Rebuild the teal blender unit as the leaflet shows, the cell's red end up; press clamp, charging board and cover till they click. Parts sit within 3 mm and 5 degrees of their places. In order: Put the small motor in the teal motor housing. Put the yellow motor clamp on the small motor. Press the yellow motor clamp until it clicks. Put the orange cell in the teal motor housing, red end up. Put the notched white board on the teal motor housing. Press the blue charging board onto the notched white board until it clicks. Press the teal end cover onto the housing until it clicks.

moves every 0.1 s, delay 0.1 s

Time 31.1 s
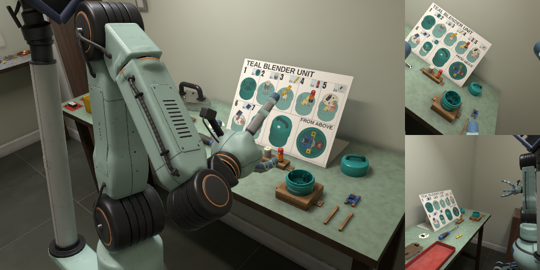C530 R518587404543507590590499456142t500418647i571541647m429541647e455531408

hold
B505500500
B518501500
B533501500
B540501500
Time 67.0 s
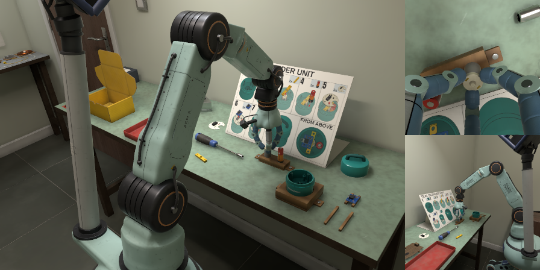C530 R540657495500600500508500600019t500483646i516509646m484509646e495545440

hold
R500491500
R500480499500499500500
R501471494500494500500
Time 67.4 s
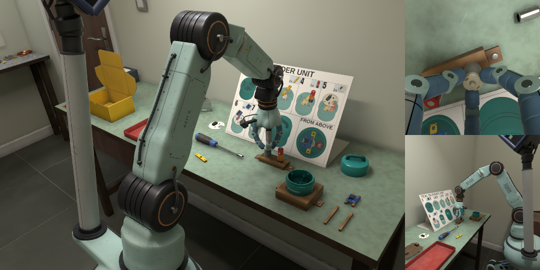C530 R540655495500600500508500600019t500483647i516509646m484509646e494544439

R504465487500487500500
R509464473500479500500
R514467460500473500500t500507497i491494496m509496496
R517473451499471501500t500508496i490493495m511495495
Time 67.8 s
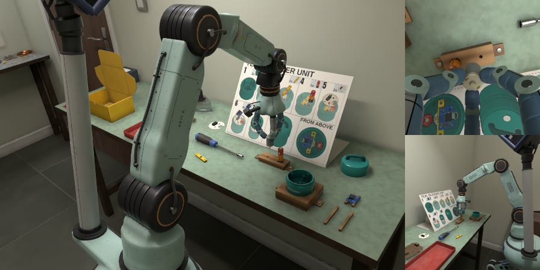C530 R542641489500600500489500599019t500483647i515509646m484509646e490539431

R519480447499471501500t500509496
R519491446499472500500i489493494
R518501447499473500500
R516509454499475500500
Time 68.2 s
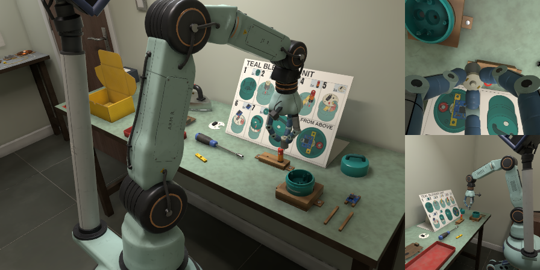C530 R549632466499600500448499585019t500483646i516509646m485509646e484534421

R513516462499479500500
R509519472499483500500
R506519483499487500500
R503515491499491499500
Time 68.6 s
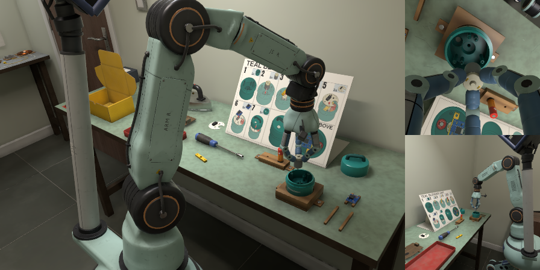C530 R554638449499600500423499564019t500483646i516509646m485509646e485534419

R501510497500495499500
R500505499500498500500
hold
hold
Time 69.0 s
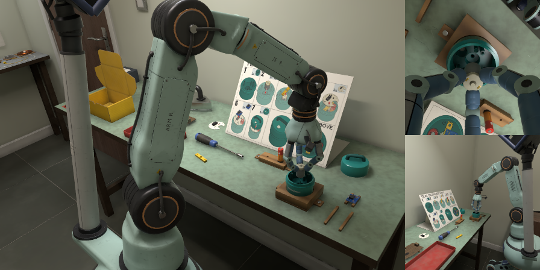C530 R555643447499600499417499556019t500483646i516509646m485509646e487535419

hold
R500503500
R500507500
R500510500499501499500
R499512500
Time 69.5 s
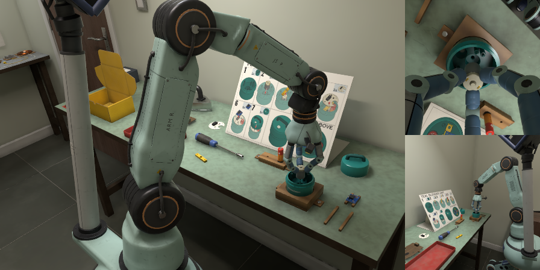C530 R555645447499600499417500556019t500483646i516509646m485509646e488535420

R499512500
R500511499
R500510500
R500508500
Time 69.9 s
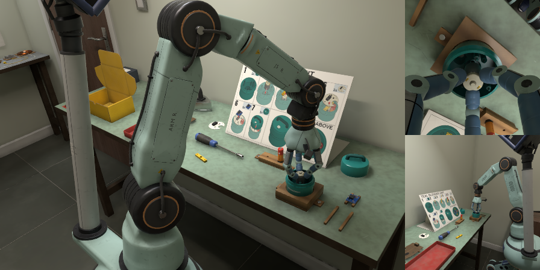C530 R555650446500600498418501557019t500483646i516509646m485509646e490536421

R500506500
R500504500
hold
hold
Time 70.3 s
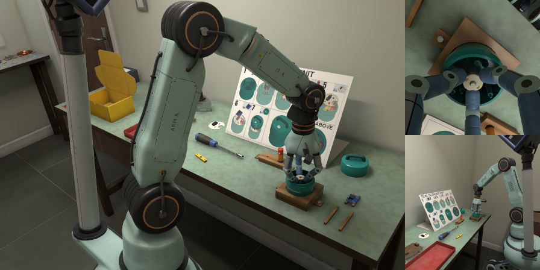C530 R555653446500600498418501557019t500483646i516509646m485509646e492537421

hold
Rt500504498i494497497m505497497
Rt500499500i499500500m501500500
Rt500498500i502501500m498501500
Rt500498500i502501500m498501500
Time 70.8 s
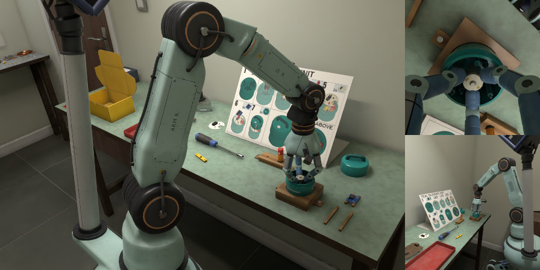C530 R555653446500600498418501557021t500482646i516509647m484509646e492537421

hold
hold
R500498500
R500494500m498501500
